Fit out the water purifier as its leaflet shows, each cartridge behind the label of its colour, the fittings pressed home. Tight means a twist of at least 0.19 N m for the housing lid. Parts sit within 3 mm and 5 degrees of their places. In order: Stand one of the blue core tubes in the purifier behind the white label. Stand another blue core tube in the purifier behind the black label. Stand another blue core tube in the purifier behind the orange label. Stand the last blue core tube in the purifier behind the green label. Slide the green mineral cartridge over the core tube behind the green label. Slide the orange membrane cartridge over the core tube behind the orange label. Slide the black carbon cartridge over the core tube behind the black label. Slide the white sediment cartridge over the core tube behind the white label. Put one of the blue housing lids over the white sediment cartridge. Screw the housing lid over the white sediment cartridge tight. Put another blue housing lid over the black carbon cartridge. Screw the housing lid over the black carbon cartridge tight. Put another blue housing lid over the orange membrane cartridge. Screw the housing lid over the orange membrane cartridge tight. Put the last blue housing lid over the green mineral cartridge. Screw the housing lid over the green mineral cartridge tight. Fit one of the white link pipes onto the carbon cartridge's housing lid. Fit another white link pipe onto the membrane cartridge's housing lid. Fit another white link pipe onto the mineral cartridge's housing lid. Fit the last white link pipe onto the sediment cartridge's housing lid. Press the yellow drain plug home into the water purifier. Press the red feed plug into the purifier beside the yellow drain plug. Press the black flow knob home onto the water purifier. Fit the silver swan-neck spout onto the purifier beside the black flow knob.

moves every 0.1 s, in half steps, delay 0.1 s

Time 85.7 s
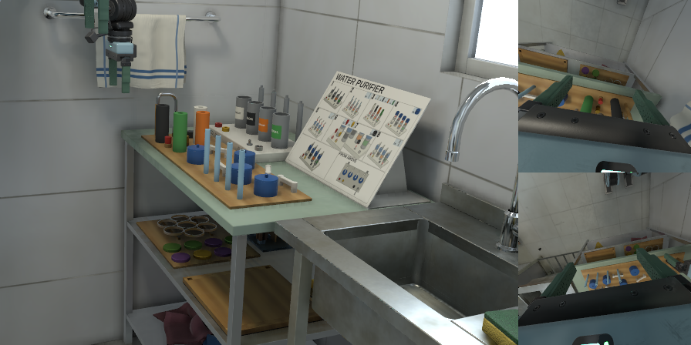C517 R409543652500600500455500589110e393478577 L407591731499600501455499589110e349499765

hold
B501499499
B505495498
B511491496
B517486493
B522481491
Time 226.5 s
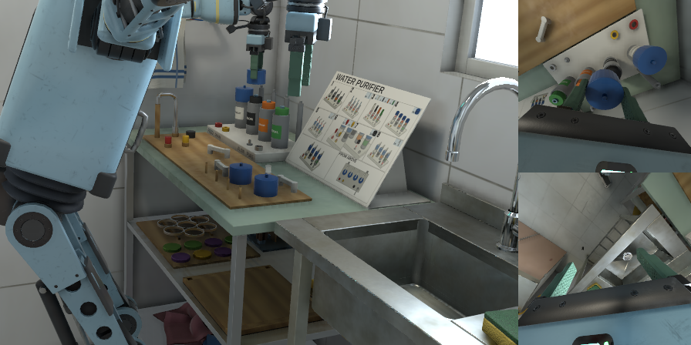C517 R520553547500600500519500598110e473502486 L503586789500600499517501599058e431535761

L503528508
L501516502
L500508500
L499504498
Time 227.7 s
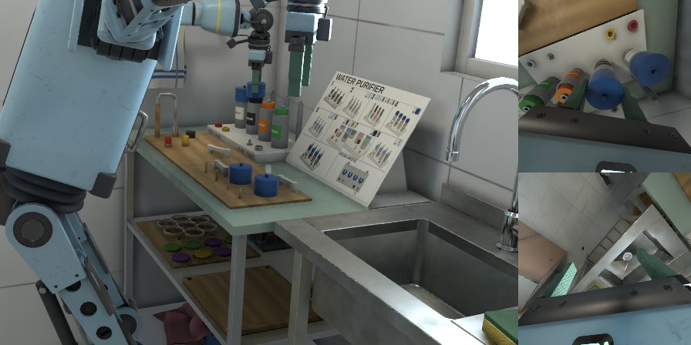C517 R520553547500600500519500598110e473502486 L504598789499600508507492599058e431538761

L499522498
L500514500
L501510502
hold
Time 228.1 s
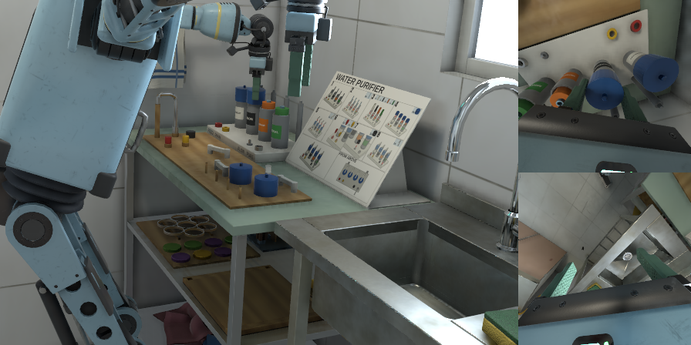C517 R520553547500600500519500598110e473502486 L504602789499600509505491599058e431539761

L499504504
L500504506
L500506506
L499506504496500499500
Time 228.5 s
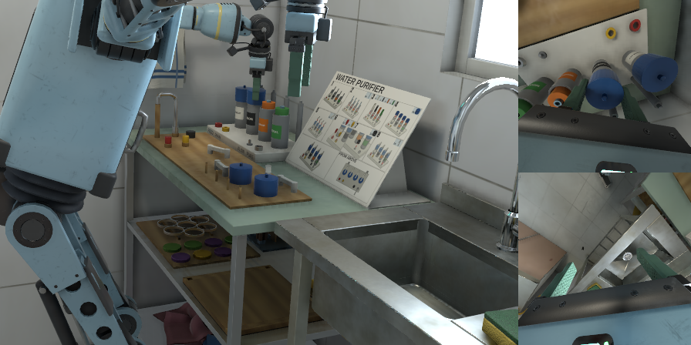C517 R520553547500600500519500598110e473502486 L504602790499600509505491599058e431539761

L499508504492500501500
L501508502490500502500
L500508500490500502500
hold
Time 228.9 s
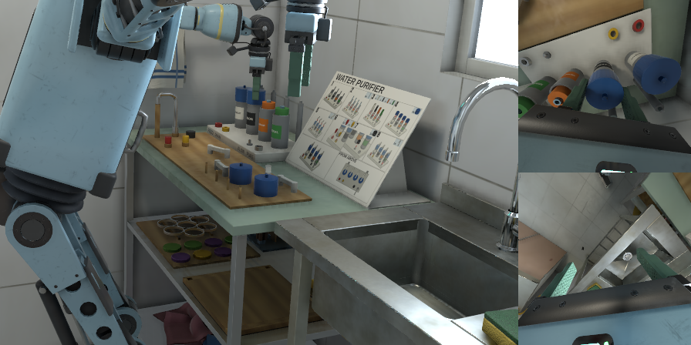C517 R520553547500600500519500598110e473502486 L504602790499600502505498600058e433540760

hold
hold
L502504499498544501500
L502504499498590501500
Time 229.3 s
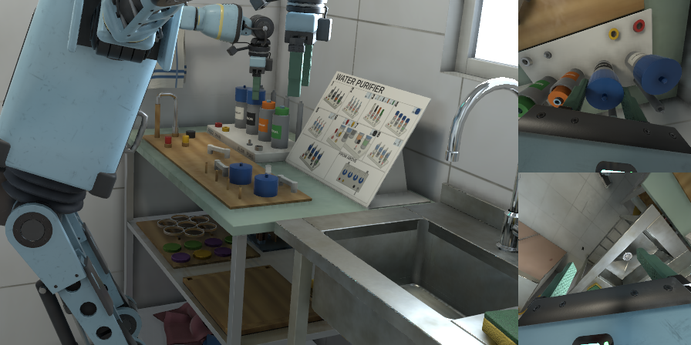C517 R520553547500600500519500598110e473502486 L504602790499600502517499598058e433540760

L501504497498606501500
L501504497499608503500
L501504497499608503500
L501504497499608503500e506494500
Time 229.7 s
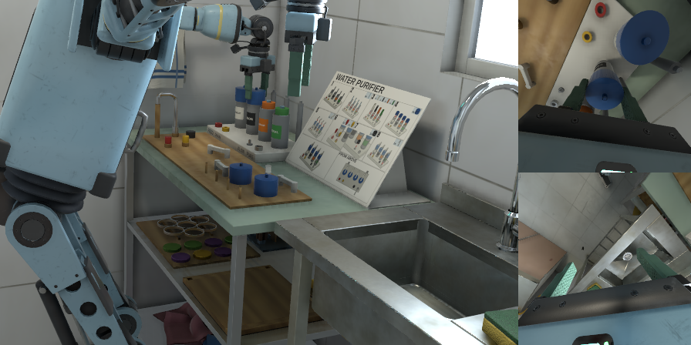C517 R520553547500600500519500598110e473502486 L504602790500600502582499557058e432540760

L501504497499608503500
L501504497499610504500
L501504497499608504500
L501504497501608504500
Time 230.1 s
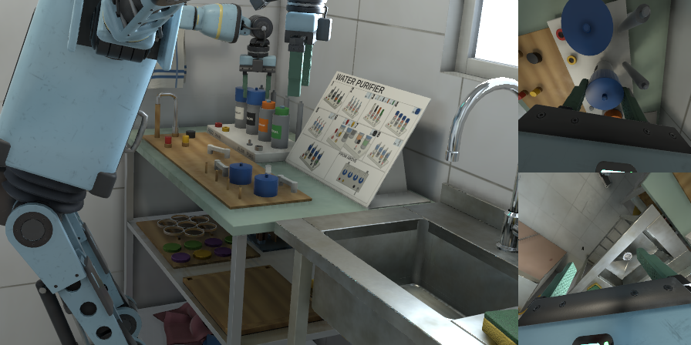C517 R520553547500600500519500598110e473502486 L504602790501600501598500480058e433539760

L501504496501608504500
L501504496501608504500
L501504496501608504500
L499504496503608503500
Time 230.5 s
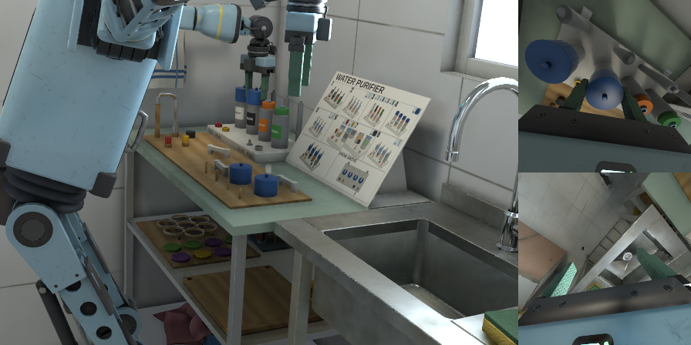C517 R520553547500600500519500598110e473502486 L504603790501600500554499416058e433540760

L499504496503608501500
L499504496503608501500
L499504496503608501500e503494501
L499504498503608501500
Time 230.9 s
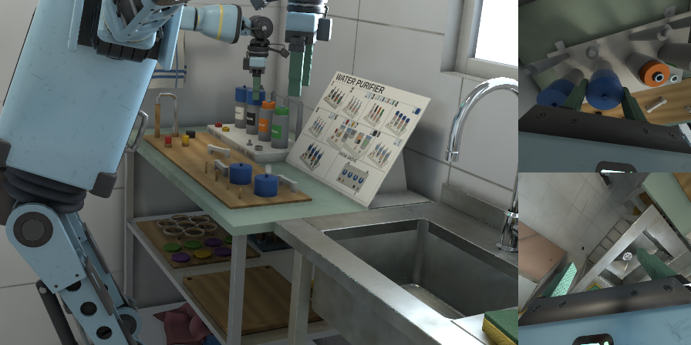C517 R520553547500600500519500598110e473502486 L504603790500600499476499403058e433539760

L499504498503608501500
L499504498503608501500
L499504498502608499500
L499504498502608499500
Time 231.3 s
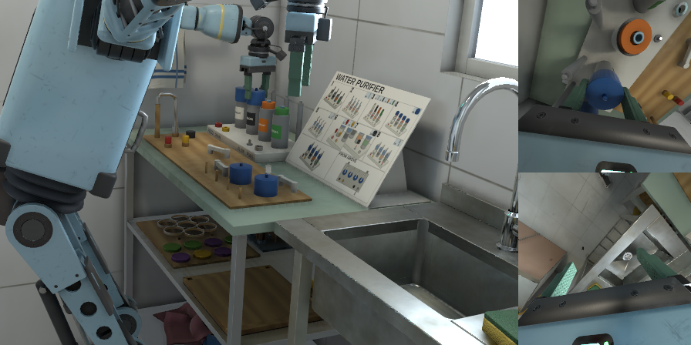C517 R520553547500600500519500598110e473502486 L504603790499600499414498450058e434539760

L499504498502608499500
L499504498502608499500
L499504498502608499500
L500504500500608500500
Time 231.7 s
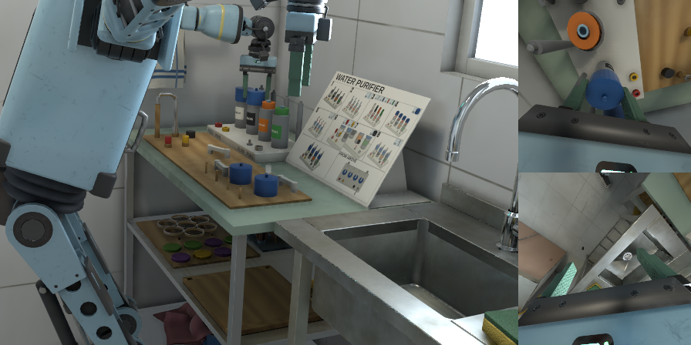C517 R520553547500600500519500598110e473502486 L504603790498600500404498527058e434540760

L500504500500608500500e500494500
L500504500499600498500
L500504500500562500500
L500504500500524500500
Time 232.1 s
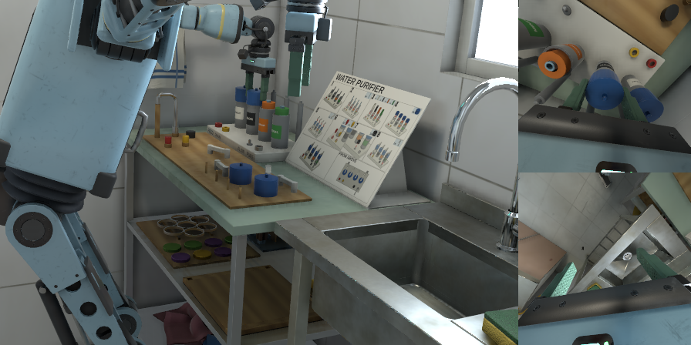C517 R520553547500600500519500598110e473502486 L504603790498600500441498581058e434539760

hold
hold
L500504500500500500518
hold
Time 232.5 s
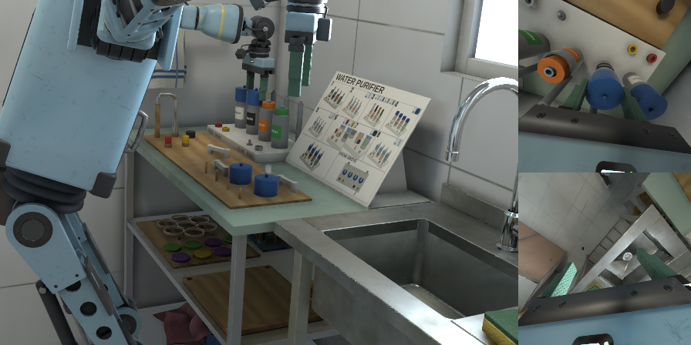C517 R520553547500600500519500598110e473502486 L504603790498600500443499582058e434539760

hold
hold
L499498498500492500500
L499498498500454500500
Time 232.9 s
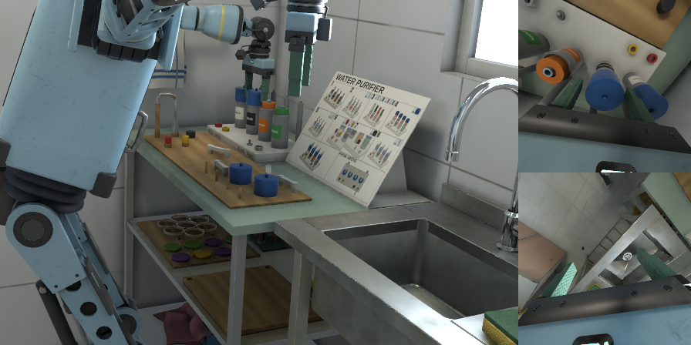C517 R520553547500600500519500598110e473502486 L504603790498600500441498581076e434539760

L500500500499414498500
L500502500499396498500
L500500500500392500500
L502500499500392500500
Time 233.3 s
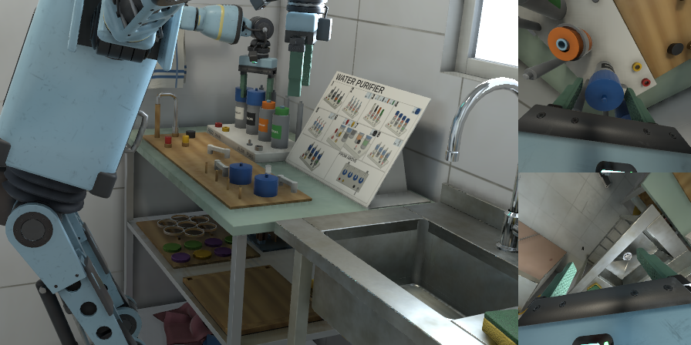C517 R520553547500600500519500598110e473502486 L504603790499600500402499522076e434539760

L502500499500392500500
L500500500500392500500
L500500500500392500500e498494501
L500500500500392500500
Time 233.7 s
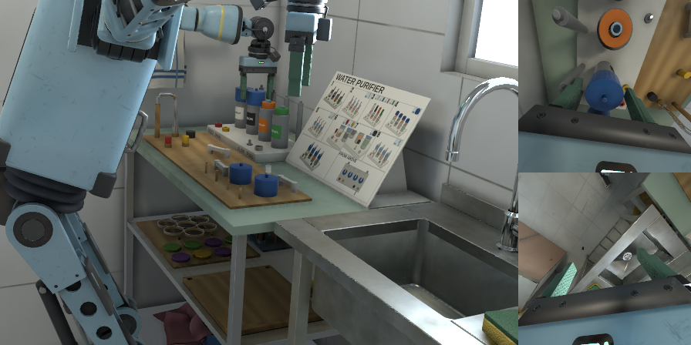C517 R520553547500600500519500598110e473502486 L504603790499600499417499444076e434539760

L500500500502392499500
L500500500502390499500
L500500500500390500500
L500500500500392500500
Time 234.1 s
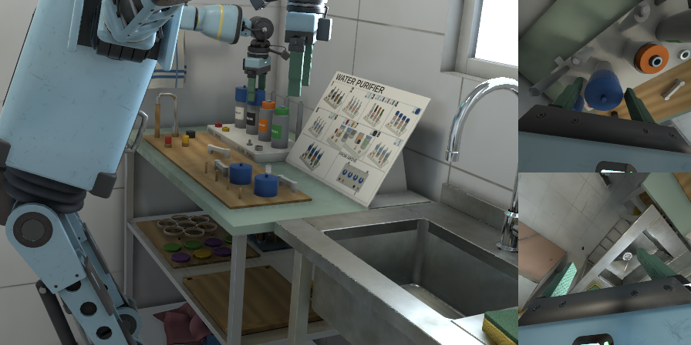C517 R520553547500600500519500598110e473502486 L504603790500600500485500401076e433539760

L500502500500392500500
L498500501500392500500
L499500503500392500500
L500500500502392499500e498494501
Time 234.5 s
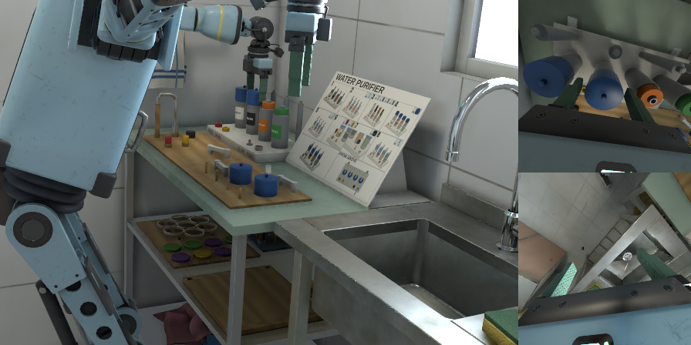C517 R520553547500600500519500598110e473502486 L504603790499600500561501421076e433540760

L500500500502392499500
L500498500500392500500
L500500500500392500500
L500502500500392500500
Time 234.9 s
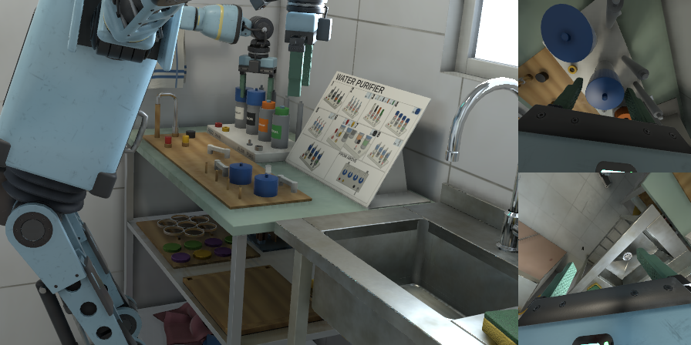C517 R520553547500600500519500598110e473502486 L504603790499600501600501490076e433540760

L500502500500400500471
L500500500500438500500
L500500500500478500500
L500500500500496500500
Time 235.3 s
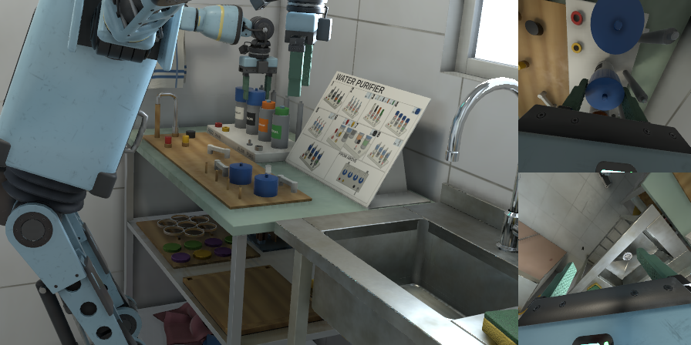C517 R520553547500600500519500598110e473502486 L504603790499600501593501538058e433540760

L500500500500508500500
L500500500500546500500
L500500500500586500500
L500500500500604500500
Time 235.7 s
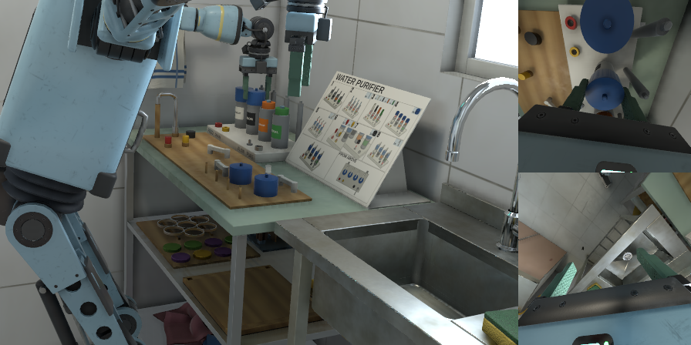C517 R520553547500600500519500598110e473502486 L504603790499600501600501506058e433540760

L500500500500608500500e498494501
L500500500500608500500
L500500500500608500500
L502500499500608500500
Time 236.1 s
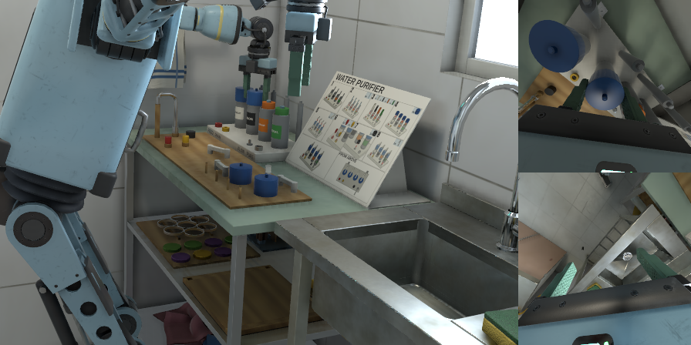C517 R520553547500600500519500598110e473502486 L504603790500600501573501432058e433540760

L502500499500608500500
L502500499500610500500
L502500499499610503500
L501500497501608502500
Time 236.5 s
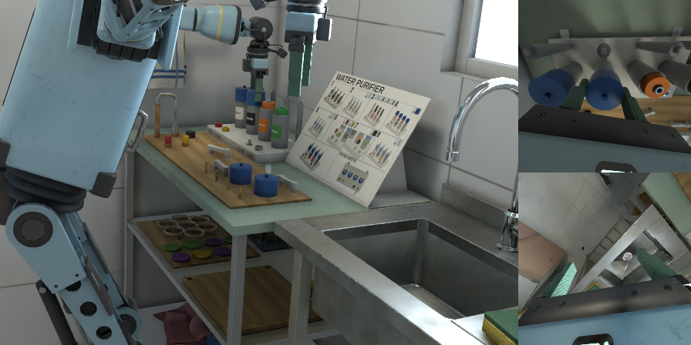C517 R520553547500600500519500598110e473502486 L504604790500600500500500400058e433540760

L501500497500608500500
L501500497501608502500e504494501
L501500497501608502500
L501500497501610502500
